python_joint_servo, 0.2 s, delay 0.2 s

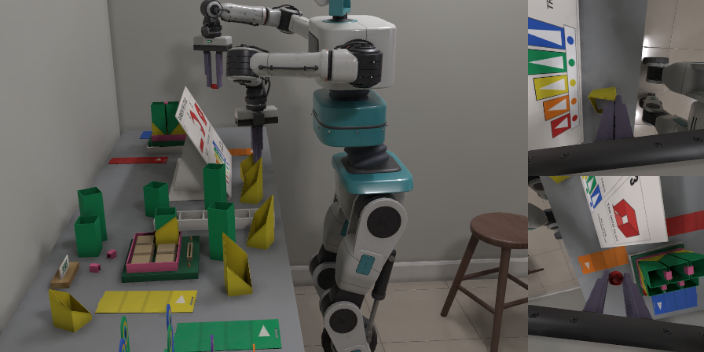R joints 109 72 -97 95 -83 100 -43, 440 -430 262, 0 0 -100, 92 -40 0, 27. L joints 91 -10 -108 94 -90 72 23, 308 -112 79, 0 0 -100, -98 -18 0, 0. Torso joints 385. Base. Camera 395 1840 719, -5 -94 -34, -100 6 -2
right.servo_j([1.894, 1.248, -1.688, 1.654, -1.453, 1.751, -0.746])
right.gripper.move(0.027)
left.servo_j([1.593, -0.168, -1.881, 1.634, -1.570, 1.255, 0.405])
left.gripper.move(0.000)
torso.move(0.385)
base.move(0.000, 0.000, 0.000)

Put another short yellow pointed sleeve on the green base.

right.servo_j([1.894, 1.248, -1.688, 1.654, -1.453, 1.751, -0.745])
right.gripper.move(0.020)
left.servo_j([1.725, -0.101, -1.736, 1.709, -1.442, 1.373, 0.392])
